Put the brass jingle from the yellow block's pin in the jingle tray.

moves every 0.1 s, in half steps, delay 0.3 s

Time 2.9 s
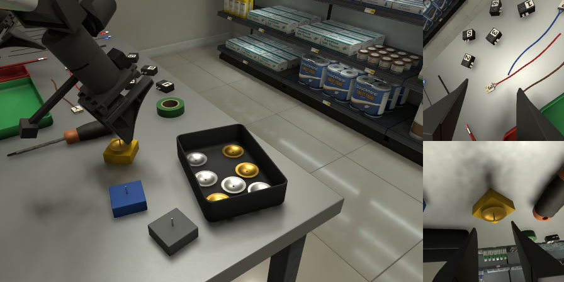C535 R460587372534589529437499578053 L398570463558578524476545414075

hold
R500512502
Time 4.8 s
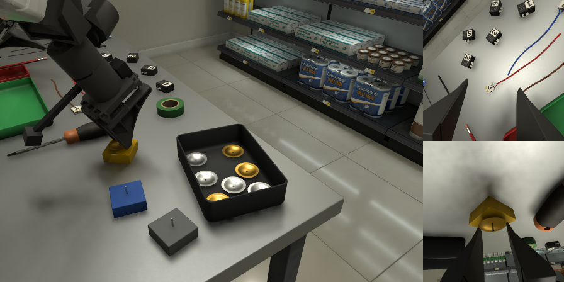C535 R460590373533590528436499577038 L398570463558578524476545414075

R588446466495512505500
R611464457491514507500
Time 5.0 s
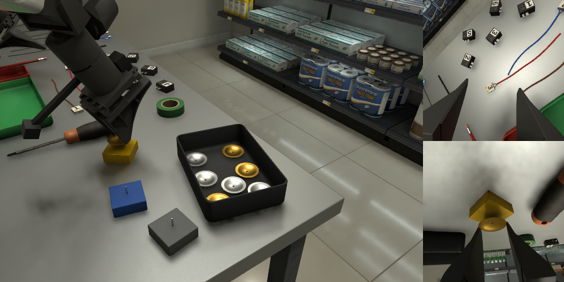C535 R460587374533590528436500577038 L398570463558578524476545414075

R619478454491512509500
R625494457489510509500
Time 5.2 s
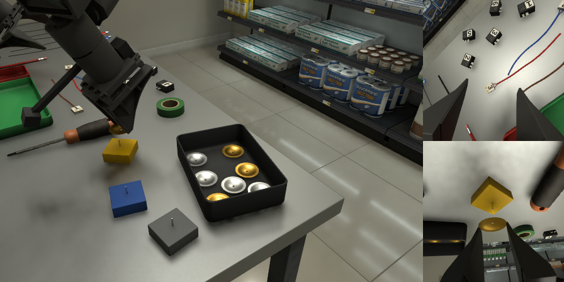C535 R463581374534589529438498578038 L398570463558578524476545414075

R627504459491510509500
R626510467495508505500
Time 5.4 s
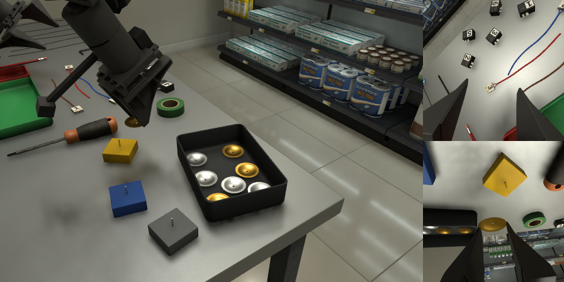C535 R472577371536589527443498582038 L398570463558578524476545414075

R622514477500506502500
R607516486502504498500
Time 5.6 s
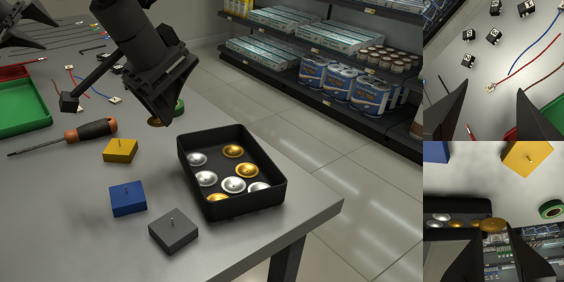C535 R482576368536590523448499585038 L398570463558578524476545414075

R589516498505500495500
R563510509
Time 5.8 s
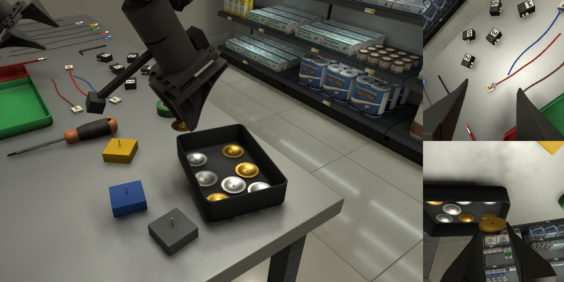C535 R492576365536591520452500588038 L398570463558578524476545414075

hold
hold
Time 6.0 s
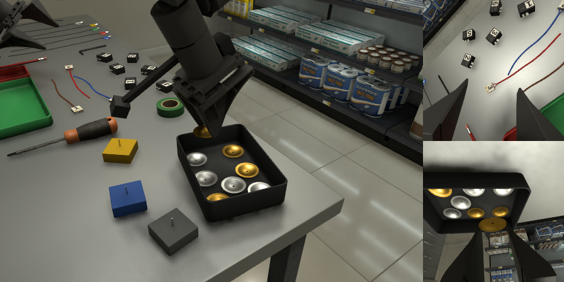C535 R500577362536592518455500589038 L398570463558578524476545414075

hold
R511508524503502496500
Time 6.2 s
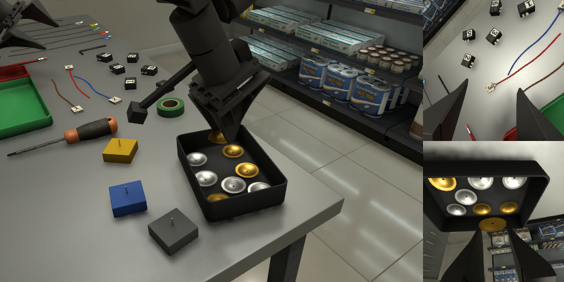C535 R505579361537591518456500590038 L398570463558578524476545414075

R508524529500508498500
R502554529496516499500
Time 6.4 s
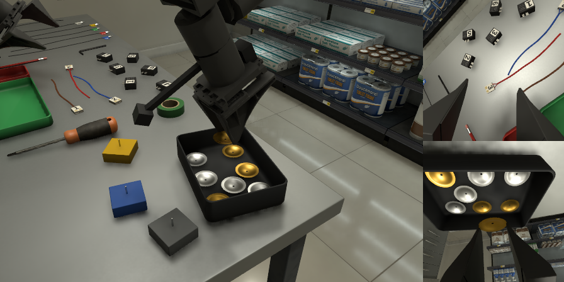C535 R507579362537591519455500589038 L398570463558578524476545414075

R497578524494520503500
R496588516494518503500
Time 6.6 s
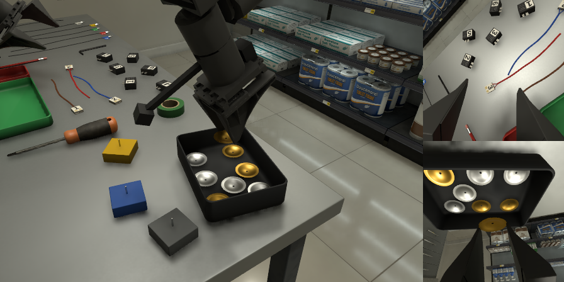C535 R507579362537591519455500589038 L398570463558578524476545414075

R497588504495516503500
R498578498
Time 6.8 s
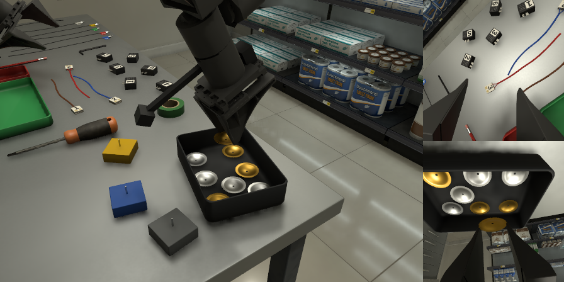C535 R507581364537591518456500590038 L398570463558578524476545414075

R502560500
R500544502498504502500
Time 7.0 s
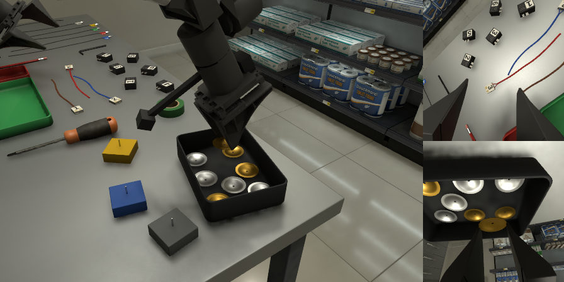C535 R506586366537592515459501591038 L398570463558578524476545414075

R496532501497500506500
R494526501
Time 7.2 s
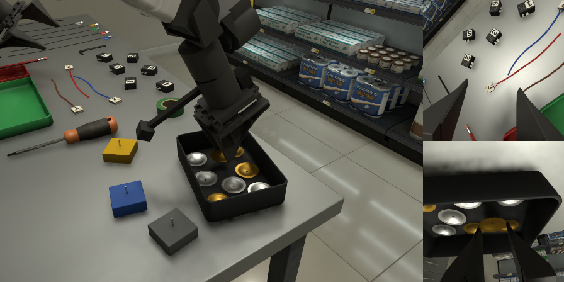C535 R505592365535593513462502592038 L398570463558578524476545414075

hold
R494526499
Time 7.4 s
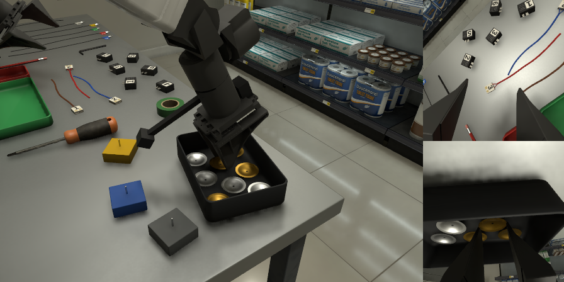C535 R505595365535593512462502593038 L398570463558578524476545414075

hold
R494526499495500505508
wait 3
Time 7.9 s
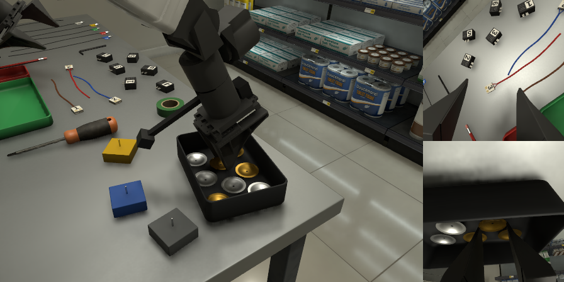C535 R505595365535593512462502593038 L398570463558578524476545414075

R492522501
R494492503499498504500
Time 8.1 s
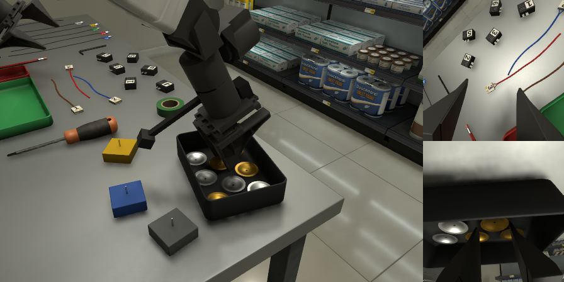C535 R505595365535593512462502593046 L398570463558578524476545414075

R493456505502496502500
R490418503502498500500
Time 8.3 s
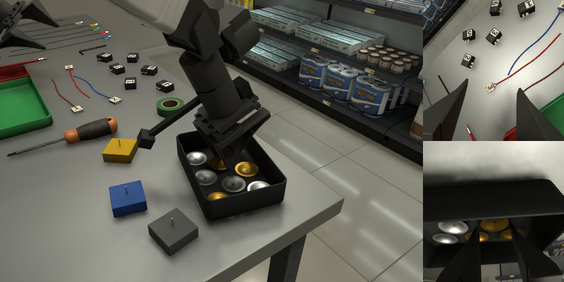C535 R505595365535593512462502593046 L398570463558578524476545414075

R486382500502498500516
R475354494503500496500
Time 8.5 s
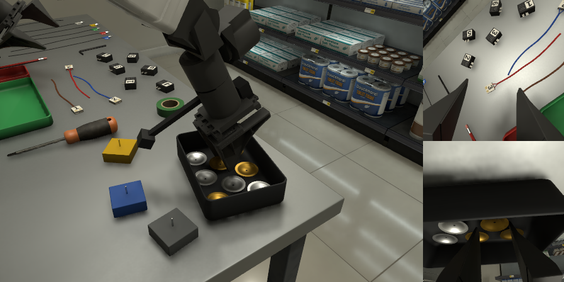C535 R505595365535593512462502593046 L398570463558578524476545414075

R458346484503500496522
R441370474498500500500
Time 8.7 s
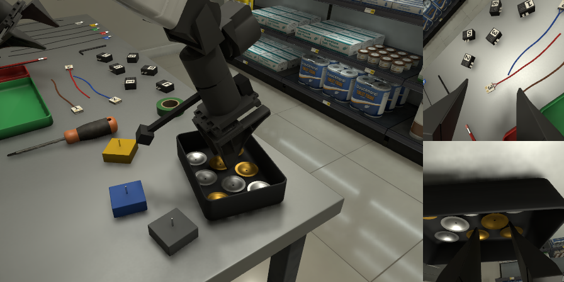C535 R505592364534593511462503593046 L398570463558578524476545414075

R430404464
R440444465
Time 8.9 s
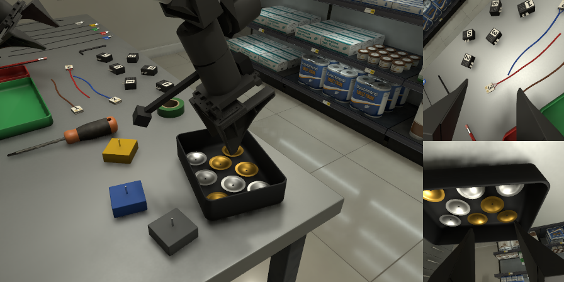C535 R505582365536592513462502592072 L398570463558578524476545414075

R457472472491504507500
hold
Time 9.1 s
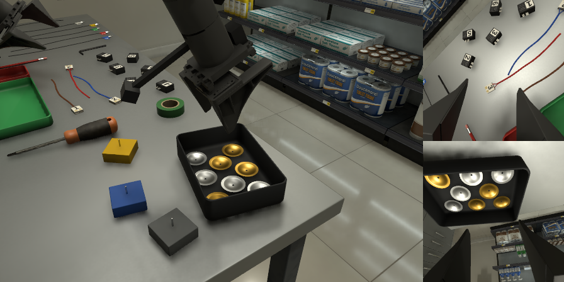C535 R501572365538591515461501592074 L398570463558578524476545414075

hold
hold
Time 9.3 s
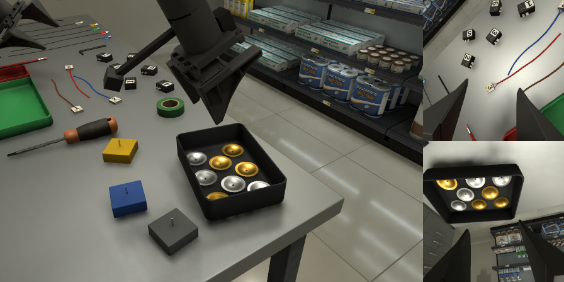C535 R497568362536592514461501592074 L398570463558578524476545414075

hold
hold
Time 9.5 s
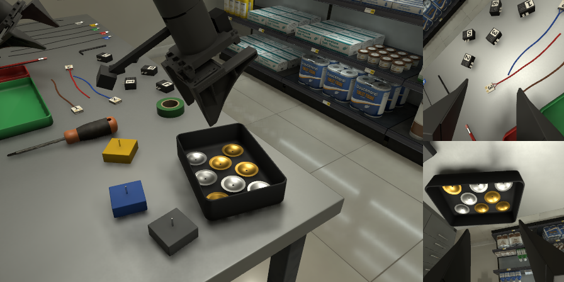C535 R496568361534593512461503592074 L398570463558578524476545414075

hold
hold
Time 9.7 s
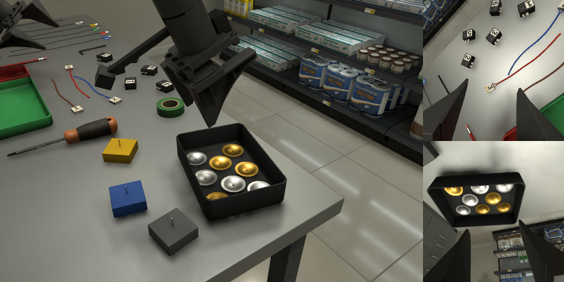C535 R495568361534593511462503592074 L398570463558578524476545414075

hold
hold
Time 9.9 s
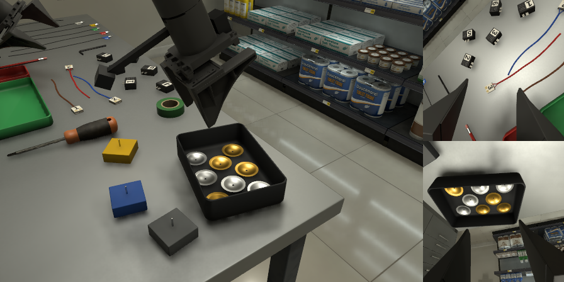C535 R495568361534593511462503592074 L398570463558578524476545414075

hold
hold
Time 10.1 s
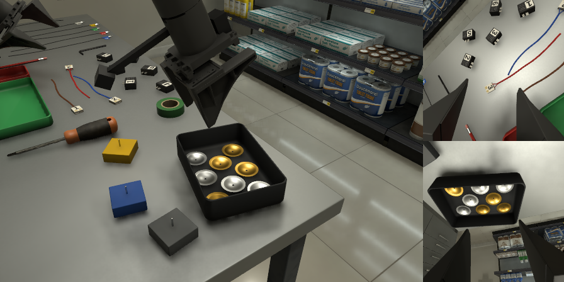C535 R495568361534593511462503592074 L398570463558578524476545414075

hold
hold
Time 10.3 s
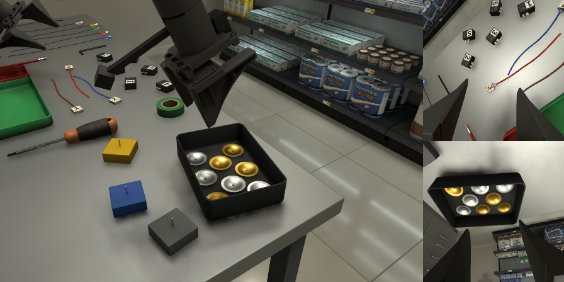C535 R495568361534593511462503592074 L398570463558578524476545414075

done
